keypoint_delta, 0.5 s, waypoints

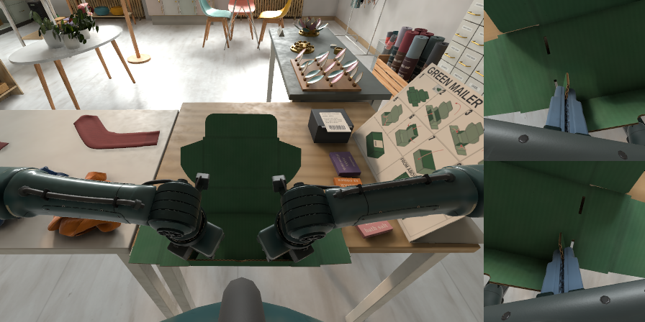R 85 476 248, -1 96 27, 90 -11 43, 2. L -91 473 250, 0 96 26, 90 12 -42, 2. Base. Head 0 43. Camera 528, 0 68 73, 100 0 0

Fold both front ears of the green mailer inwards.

R485506485514502494491499505 L515504484488501498510498508
